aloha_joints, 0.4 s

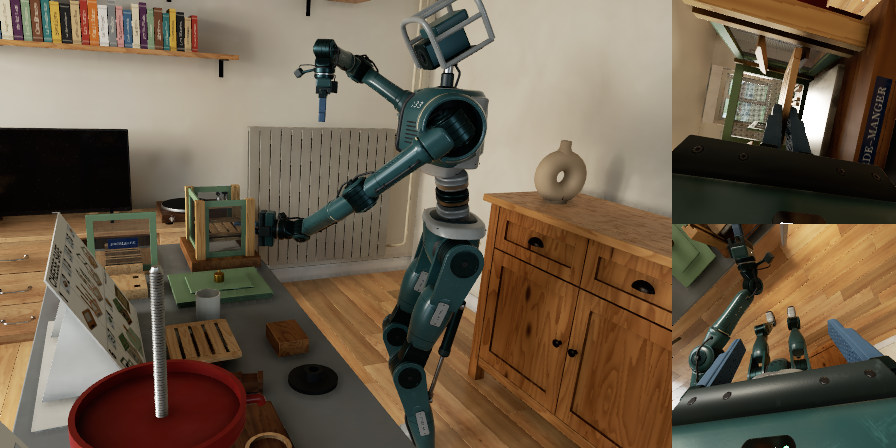R joints 123 36 -95 103 -61 98 -112, 397 -126 460, 0 0 -100, 0 -100 0, 110. L joints 48 -8 -94 33 -55 -54 41, 653 -32 101, 100 -7 0, 0 0 -100, 8. Torso joints 480. Base. Camera 377 1625 593, -3 -96 -27, -100 1 6
[0.835, -0.145, -1.643, 0.570, -0.957, -0.950, 0.714, 0.07, 2.146, 0.625, -1.656, 1.802, -1.058, 1.709, -1.948, 1.00, 0.480, 0.000, 0.000, 0.000]

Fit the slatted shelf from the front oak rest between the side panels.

[0.838, -0.164, -1.648, 0.522, -0.969, -0.936, 0.743, 0.00, 2.146, 0.625, -1.656, 1.802, -1.058, 1.709, -1.948, 1.00, 0.480, 0.000, 0.000, 0.000]
